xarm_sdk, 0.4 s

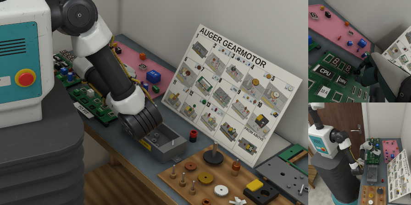R 260 -412 45, -1 1 -100, 27 -96 -1, 7, tips 16 32 124, 16 62 125, 6 44 70, -10 40 62, -22 39 56. Base. Camera -1094 127 1039, 73 -36 -58, -40 -91 6
arm.set_servo_cartesian([259.7, -411.9, 44.8, -179.4, 0.2, 15.7])
arm.set_gripper_position(58)
arm.move_thumb(15.5, 31.6, 124.2)
arm.move_index(15.6, 62.5, 125.1)
arm.move_middle(6.2, 43.9, 70.1)
arm.move_ring(-9.9, 40.3, 62.5)
arm.move_little(-21.7, 39.2, 56.4)
base.move(0.0, 0.0, 0.0)

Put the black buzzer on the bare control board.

arm.set_servo_cartesian([260.8, -411.4, 40.8, -179.6, -0.5, 15.7])
arm.set_gripper_position(0)
arm.move_thumb(15.5, 34.3, 123.5)
arm.move_index(15.8, 60.1, 124.5)
arm.move_middle(6.1, 43.8, 69.9)
arm.move_ring(-10.0, 40.5, 62.4)
arm.move_little(-21.4, 39.2, 56.3)
base.move(0.0, -0.1, 0.0)
